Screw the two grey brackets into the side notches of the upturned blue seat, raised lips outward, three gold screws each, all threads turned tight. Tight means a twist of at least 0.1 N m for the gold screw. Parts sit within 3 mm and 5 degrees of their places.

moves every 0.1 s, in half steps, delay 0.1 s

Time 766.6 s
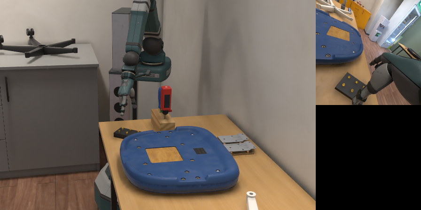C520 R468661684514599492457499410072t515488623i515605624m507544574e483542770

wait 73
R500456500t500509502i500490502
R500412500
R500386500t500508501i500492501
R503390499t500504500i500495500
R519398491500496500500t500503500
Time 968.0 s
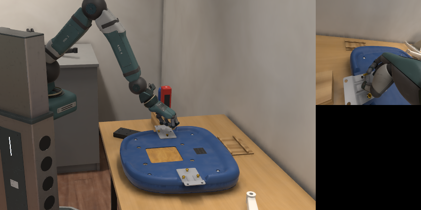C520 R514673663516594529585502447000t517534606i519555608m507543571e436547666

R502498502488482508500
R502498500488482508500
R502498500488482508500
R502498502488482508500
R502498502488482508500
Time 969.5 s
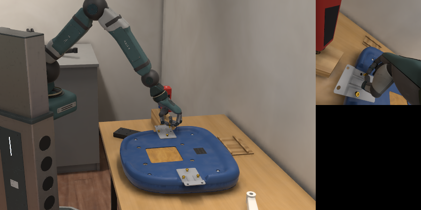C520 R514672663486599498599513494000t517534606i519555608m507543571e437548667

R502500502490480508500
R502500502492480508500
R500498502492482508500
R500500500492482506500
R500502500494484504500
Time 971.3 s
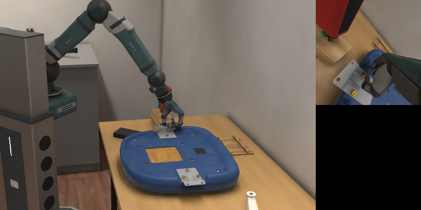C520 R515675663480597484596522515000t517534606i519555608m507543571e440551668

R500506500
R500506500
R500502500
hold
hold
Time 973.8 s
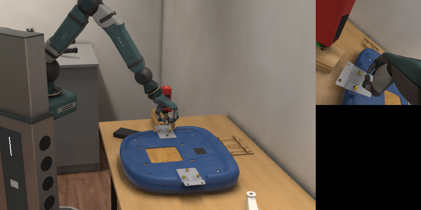C520 R510667662497600498600503492000t517537607i519557607m506544574e429543667

R496494498504506496500
hold
R500500500500500500500
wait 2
Rt501501500i500501501
Rt517508502i498510508m500498508
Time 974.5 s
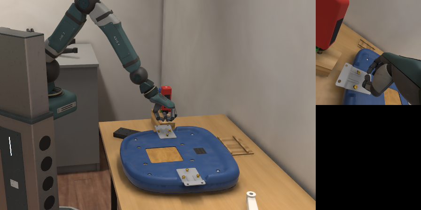C520 R509666661500600500599500488000t517537607i519557608m506544574e429542667

Rt536523497i498542512m498515536
Rt543538486i503568501m496563550
Rt530548473i509570482m498605520
Rt505547468i508540482m500590493
Rt492532477i506515488m502547479
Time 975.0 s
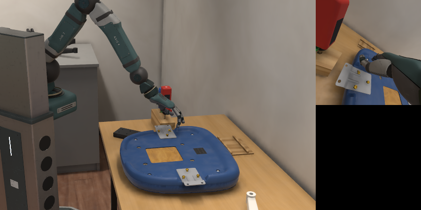C520 R509666661500600500599500488034t567588585i524636605m503637616e429542667

Rt492516487i502505495m501511491
Rt494501500i497489510m500494505
Rt496484510i491457525m499451519
Rt488468514i491426525m500409498
Rt477456507i497421510m502410460
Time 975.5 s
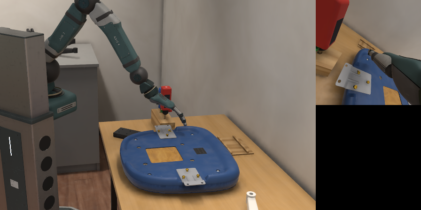C520 R509666661500600500599500488006t554594582i519613621m503617624e429542667

Rt471457497i500449499
Rt477471494i501478496
Rt488485497
Rt495496499m501500495
R498504500t498498499i500498500
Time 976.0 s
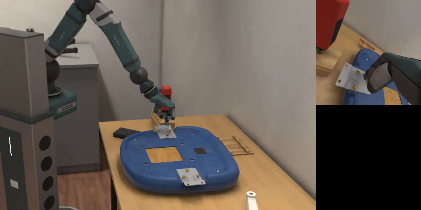C520 R509666661500600500599500488000t524546582i517549625m506544577e429542667

R496518504t497498498m500500497
R496530506500498500500t498498499
R496532508
R496526506
R498516504
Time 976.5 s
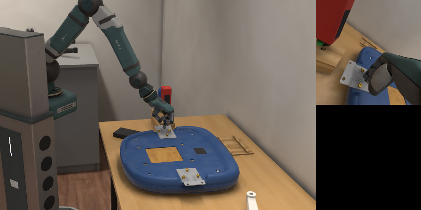C520 R508672662500600500599500489000t521544581i517547624m506544574e432544667

R498512502
R500508500
R500508500
R500506500
R500506500
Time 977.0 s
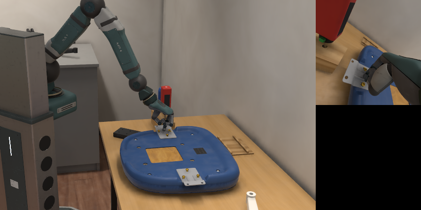C520 R508675663500600500599500489000t521544581i517547624m506544574e434546667

R500504500
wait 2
R498502500i500502501
hold
R496502498i500503501
Ri499502501
hold
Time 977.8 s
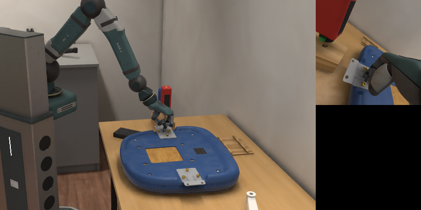C520 R508675663500600500599500489000t521544581i518548625m506544574e434546667

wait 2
R498502498
hold
R496502498
Ri499502501
R498502498
hold
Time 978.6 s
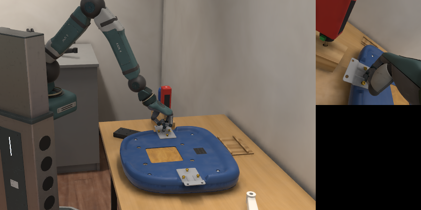C520 R507675662500600500599500489000t521544581i517548625m506544574e434546667

R500500498
hold
R500496498
R500492500
R500488500i500499500
R500486500
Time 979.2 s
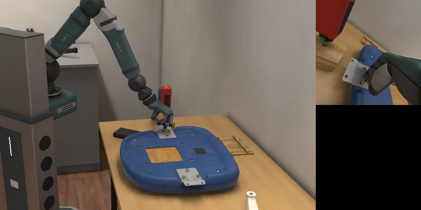C520 R507674662500600500599500489000t521544581i517549625m506544574e433545667

hold
hold
R500500500
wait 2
R502504500
R504508500
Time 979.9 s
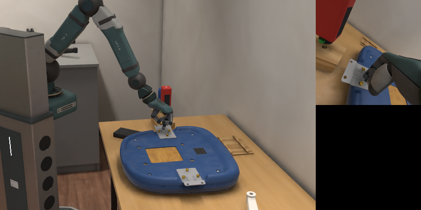C520 R507672662500600500599500489000t521544581i517548624m506544574e432545667

R504510502
R504508502
R502506500
R500506498
R498504498
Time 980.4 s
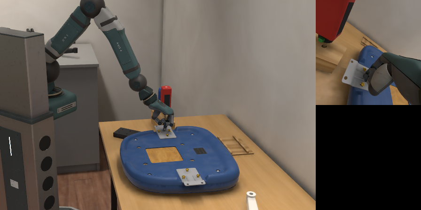C520 R508674662500600500599500489000t521544581i517548624m506544574e434546667

R496502498
hold
hold
hold
R498500500
R496500500
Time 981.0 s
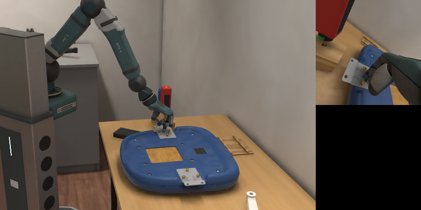C520 R508675662500600500599500489000t521544581i517548624m506544574e434546667

hold
hold
hold
R500500498500502500500
hold
hold
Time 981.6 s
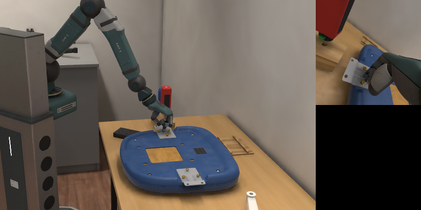C520 R507675662500600500599500488000t521544581i517548625m506544574e434546667

R500500500500500500500
R502496506500498500500
R504492514500496500500
R504494522500494500500
R504498524500494500500
R510500520
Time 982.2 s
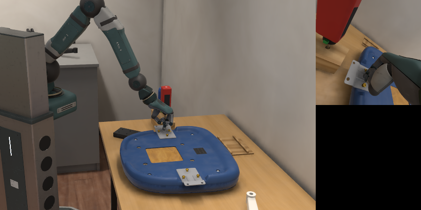C520 R508674665500600500600500491000t521544581i517548624m506544574e434546668

R516500516500496500500
R518502508
R516502502
R510502496
R506500494500502500500
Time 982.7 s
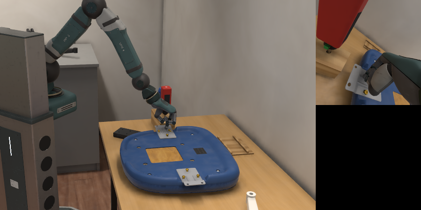C520 R511674667500600500600500493000t521544581i518545624m506544574e435547669

R502502492i499503501
R500500494500502500500
R500500494
R500500494500502500500
hold
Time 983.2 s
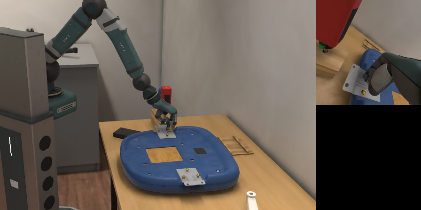C520 R512674665500600500600500492000t521544581i517548624m506544574e435547668

hold
R500494502
R498488504
R496478498
R494472488500502500500i500499500
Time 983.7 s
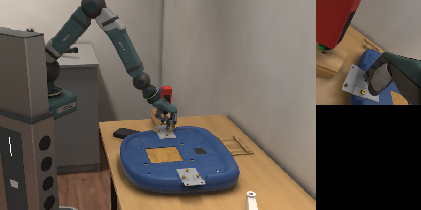C520 R511672666500600500600500491000t521544581i517549625m506544574e435546668

R492468474500506500500
R490472468500508500500
R492482476
R496494490
hold
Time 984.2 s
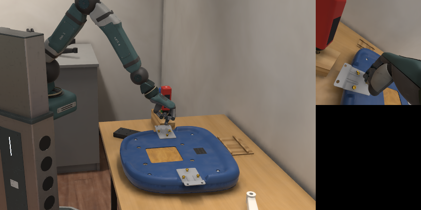C520 R510666660500600500599500487000t521544581i517548624m506544574e429542667

hold
hold
R496510512500498500500
R492522522500496500500
R490528526500494500500
R494526524
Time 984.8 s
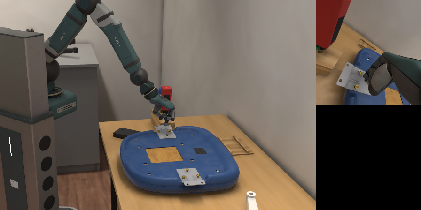C520 R509669663500600500599500489000t521544581i517548624m506544574e431544668

R496520516500496500500
R498514508
R498514504
R498514502
R498510500
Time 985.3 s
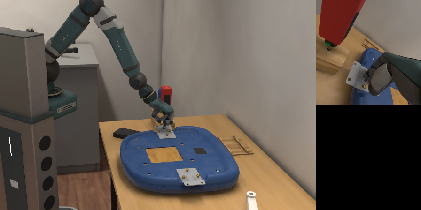C520 R508674666500600500600500491000t521544581i517548624m506544574e434546668

R496504500
R494502498
hold
R498500500
R498500500
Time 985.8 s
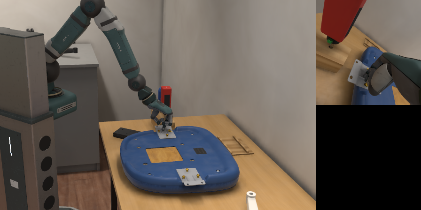C520 R507675665500600500600500491000t521544581i517548625m506544574e434546668

hold
hold
Ri500499500
hold
hold
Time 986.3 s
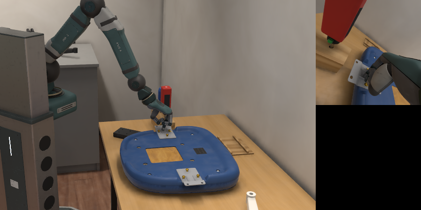C520 R507675665500600500600500491000t521544581i517548625m506544574e434546668

hold
R498500500
hold
R496500500i500501500
hold
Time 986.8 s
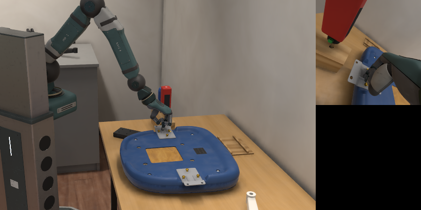C520 R506675665500600500600500491000t521544581i517547624m506544574e434546668

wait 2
R500500500
R502498500i499503501
R502496500
R502492500
R504478498500502500500i500501500
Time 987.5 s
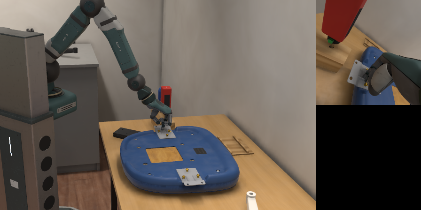C520 R506674665500600500600500491000t521544581i517547624m506544574e433545668

R506464496
R508458490500502500500
R512460484500502500500i500502501
R510476488500502500500i500502501
R504490494
